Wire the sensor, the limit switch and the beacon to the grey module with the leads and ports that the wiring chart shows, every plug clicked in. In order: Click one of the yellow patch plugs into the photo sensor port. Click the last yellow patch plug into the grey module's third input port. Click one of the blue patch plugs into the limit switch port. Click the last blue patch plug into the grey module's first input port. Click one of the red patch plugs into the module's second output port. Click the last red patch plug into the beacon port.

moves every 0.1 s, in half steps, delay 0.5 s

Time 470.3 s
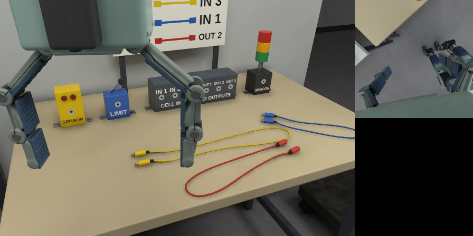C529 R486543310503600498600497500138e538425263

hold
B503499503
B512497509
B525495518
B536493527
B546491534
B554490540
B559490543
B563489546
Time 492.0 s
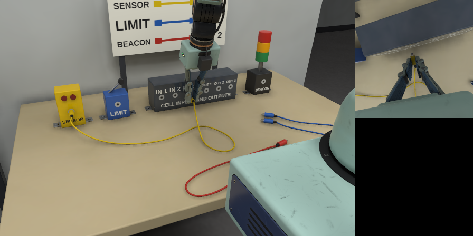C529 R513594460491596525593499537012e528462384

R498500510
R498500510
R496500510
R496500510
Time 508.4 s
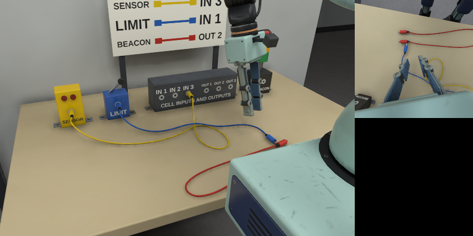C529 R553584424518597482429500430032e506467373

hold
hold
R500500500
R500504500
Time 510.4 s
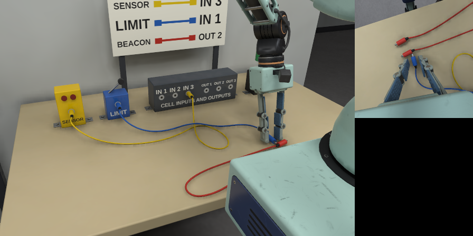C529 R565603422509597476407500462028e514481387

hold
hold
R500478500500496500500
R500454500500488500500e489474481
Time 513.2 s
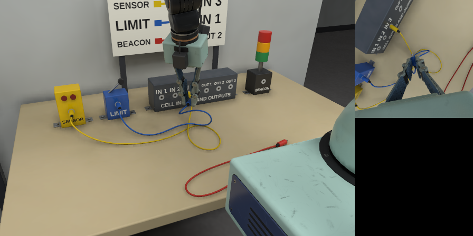C529 R508584436508597525596500471013e511450361

R478530541500476502500
R486524533
R493514518
hold
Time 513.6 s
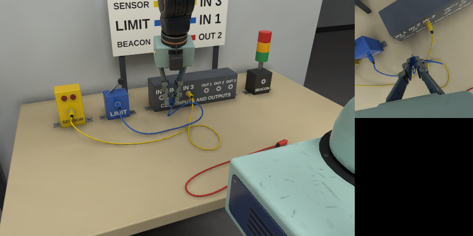C529 R496588443495597526597499523013e519453370

hold
hold
hold
R502500504
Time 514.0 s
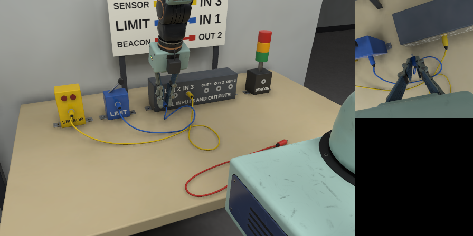C529 R491593451490597524593500538012e523461380

R504498508
R504498510
R501498512
R501500512
R500500510
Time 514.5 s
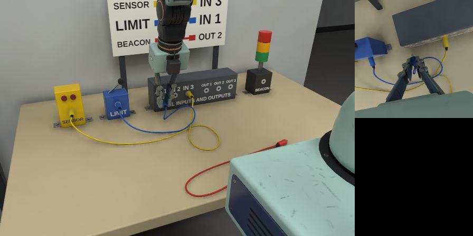C529 R492594452490596524593500537012e523461380

R498500510
R497500512
R497500512
R495500512
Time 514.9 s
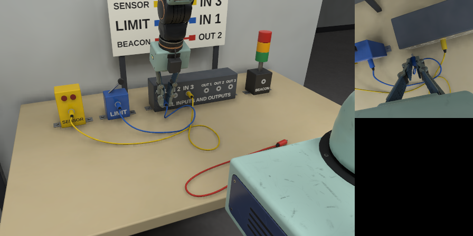C529 R492593454490597524593500537012e523462381

R496500510
R496500510
R495500514
R493500514
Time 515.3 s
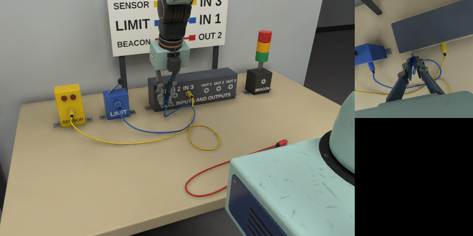C529 R492593456490597524593500537012e523464382

R493500518
R491500520
R491500522
R491500520
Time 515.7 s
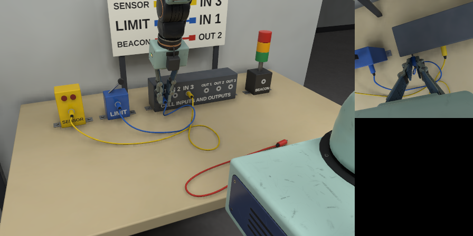C529 R491593458490597524593500537012e523465383

R491500524
R500502502500500500500
R498502502504500502500
hold
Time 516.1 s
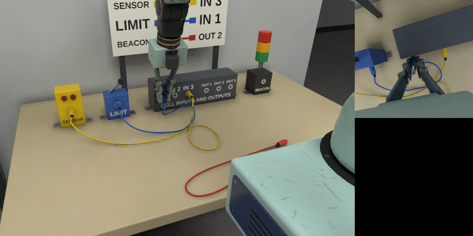C529 R491593460491597523593500537012e523467384

hold
hold
hold
R500500500502500502500
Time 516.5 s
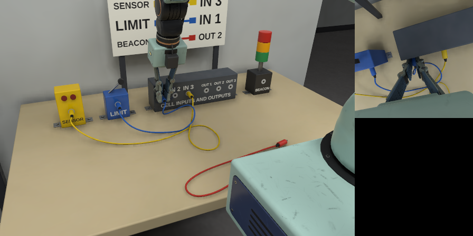C529 R491593460491597522593500537012e523467384

R500500498
hold
hold
R500500498500500500519
hold
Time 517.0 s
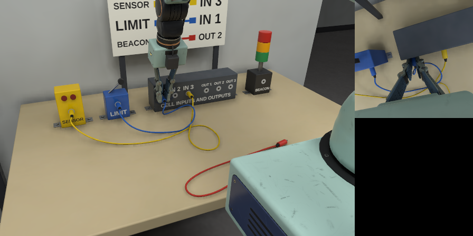C529 R491593460491597523593500537012e523466384

hold
hold
hold
hold
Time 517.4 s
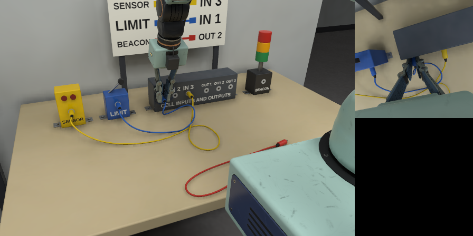C529 R491593460490596524593501537012e523466384

R502490494
R509472484
R519458471500504500500
R532450461500512498500
R550454452498524498500
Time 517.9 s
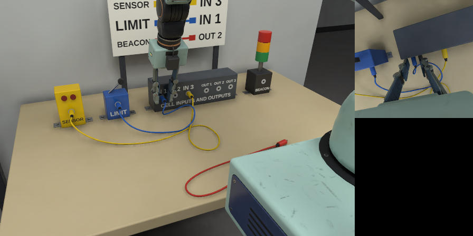C529 R491593459490596524593501537032e523466384

R571466445498538500500
R591482446498546500500
R599496449498550498500
R603504449498552498500
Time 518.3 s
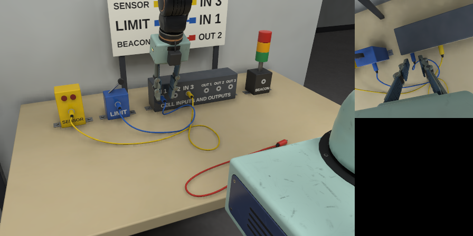C529 R493588456490596525593501536032e525460381

R607506449498552498500
R605506449498550498500
R607506449498552498500
R607506449498552498500
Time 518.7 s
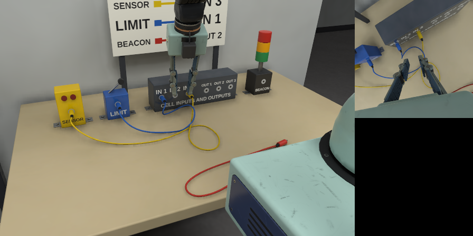C529 R508580445496596526599501511032e526448370

R605506449498552498500
R600512451500550498500
R594522454500546498500
R580530462498540500500
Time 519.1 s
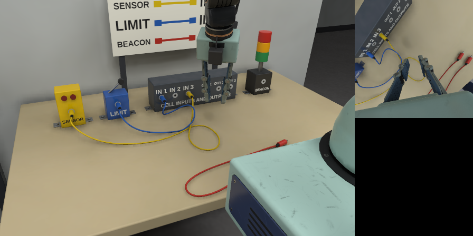C529 R531581433507597525596500472032e527443364

R562536469498536500500
R545538478500526498500
R531534483500514498500
R520524491500508500500
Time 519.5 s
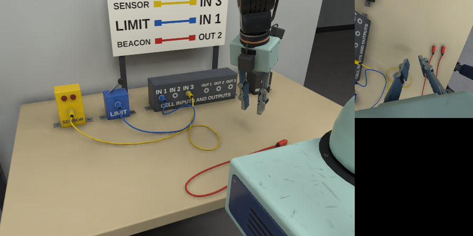C529 R553583422516597520578500437032e530441363

hold
hold
hold
R500500498
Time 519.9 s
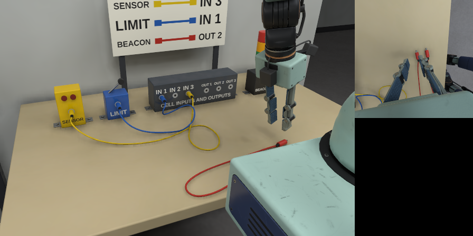C529 R568590415521597515559500419032e533444370

R500510500
R498526500500498500500
R498536502
R498538502
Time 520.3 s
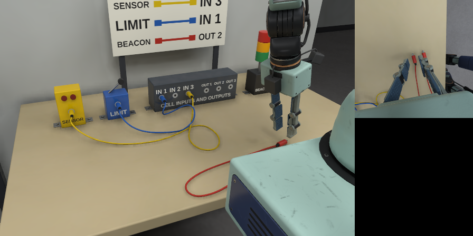C529 R570593414521597514556500417032e535446373

R498532502
R500524500
R500516500
hold
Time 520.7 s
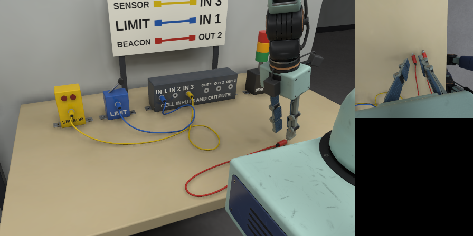C529 R570596414521597514556500417032e536448375

hold
R500502500500498500468
hold
R500502500500500500500
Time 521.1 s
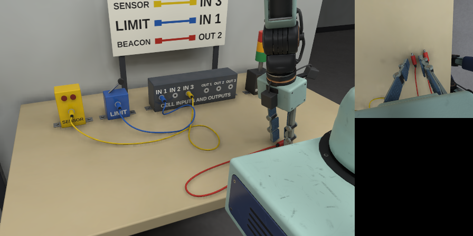C529 R570603414521597514557500418032e537453380

hold
hold
hold
R500498500
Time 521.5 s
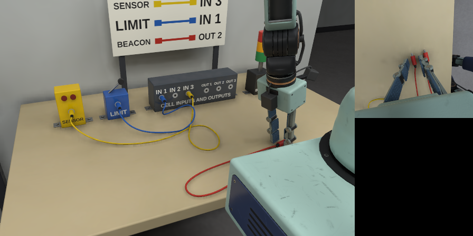C529 R570604414522597514557500418031e537453381

R500478500500498500500
R498452502500492500500
R494430510500474500500
R487426521500458500500
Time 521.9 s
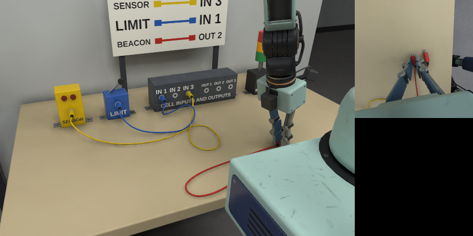C529 R570604414522597514557499418013e537454381

R470436551500444500500
R454450578500436500500
R443474595500434500500
R437492603500430500500
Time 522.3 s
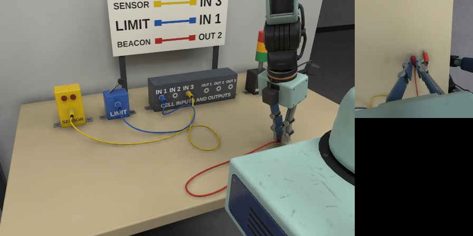C529 R570599414521597515559500420012e537449377

R437502603500430500500
R439506603502432502500
R443514601502434504500
R452524592502440504500
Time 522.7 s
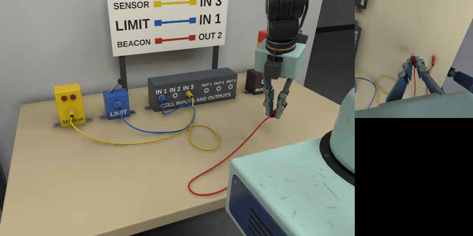C529 R563585425513597522586500449012e542440369

R460532578504452502500
R469534565504468502500
R478530547502484502500
R484524535
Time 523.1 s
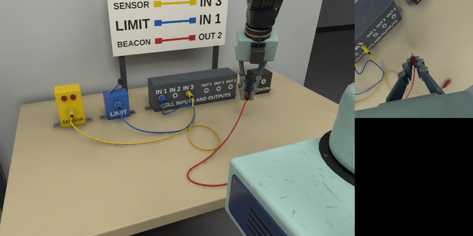C529 R550584447501597525600499500012e550446377

R491514520
hold
hold
hold
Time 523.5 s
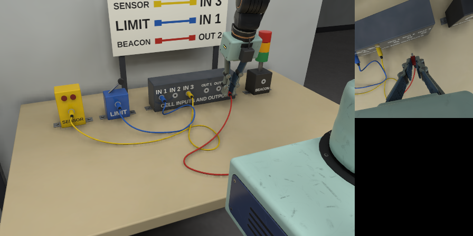C529 R541590465491597524593499536012e558459389

hold
R502502504
R504500508
R505500512
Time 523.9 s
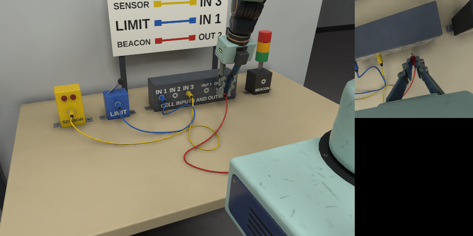C529 R539593470490597524593500538012e558464392

R503498512
R502500510
R499500512
R500500510
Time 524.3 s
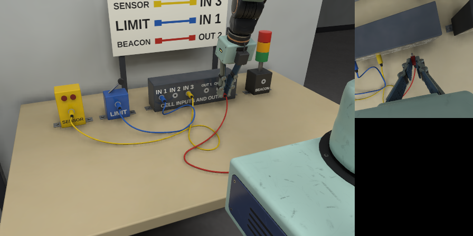C529 R539594470490597524593500538012e558464392

R498500510
R496500510
R496500510
R495498512
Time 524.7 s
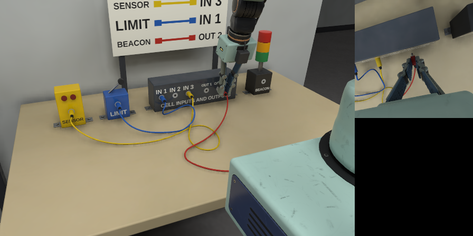C529 R540593473490597524593500538012e558465393

R495498512
R495502514
R493500516
R493500518
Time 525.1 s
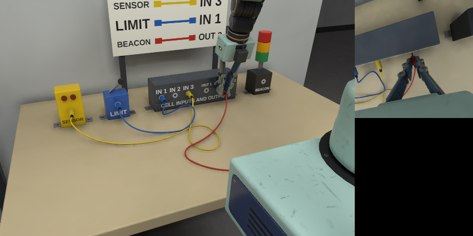C529 R539594475490597524593500538012e558467394

R493502520
R491502524
R493500520
R491502524
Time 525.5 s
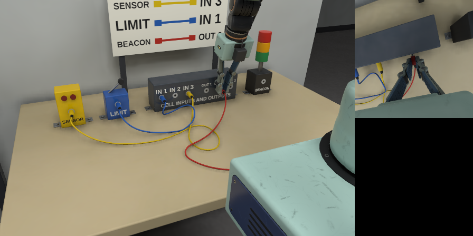C529 R539593476490597523593500538012e557468395

R500502502500500500500
R500502502504500500500
hold
hold
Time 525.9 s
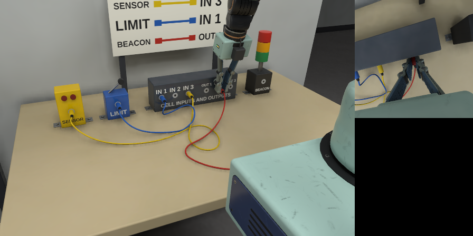C529 R538593478491597522593500538012e557470396

hold
hold
R500500502502500502500
R500500498
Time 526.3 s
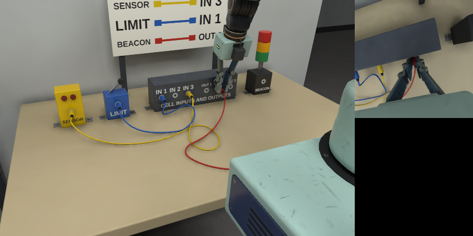C529 R538593478491597523593500538012e557469395

hold
hold
hold
hold
R500500498500500500519
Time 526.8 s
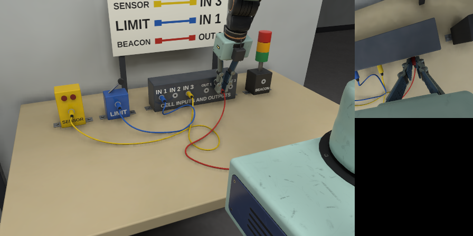C529 R538593478490597524593500538012e557469395

hold
hold
hold
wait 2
R502490494
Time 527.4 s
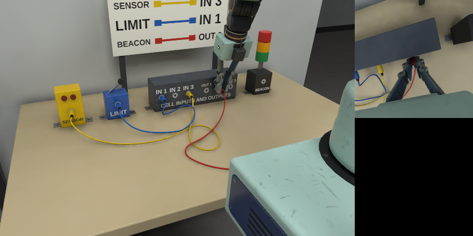C529 R538593477490597524593500538013e557469395

R507474482
R516458467500504500500
R522450453500514500500
R531456435500528500500
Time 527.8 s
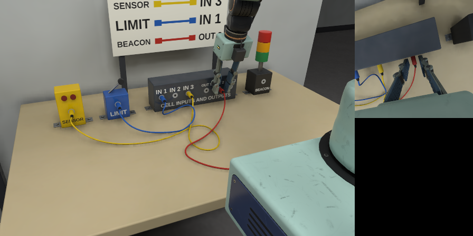C529 R538593477490597524593500538032e557469395

R540466418498542500500
R551480404498554500500
R555496401498558500500
R557506397498558498500
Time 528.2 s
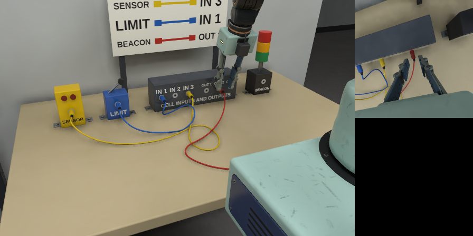C529 R541587472491596525594500535032e558463391

R555508399498558498500
R557508395498558500500
R557508397498558500500
R555514401496556498500
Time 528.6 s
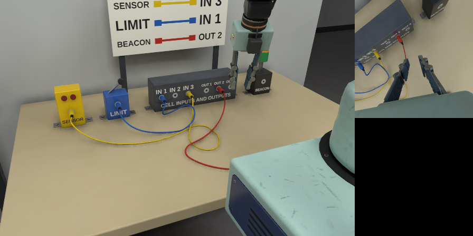C529 R550580453499596527600501501032e555448379

R548522410496552498500
R544532422498548498500
R537538438498542500500
R524538455498530500500
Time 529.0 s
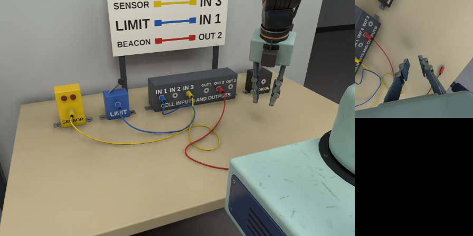C529 R563582430510596525591501459032e548440370

R518534467498518498500
R511524479
R504512492500502500500
hold
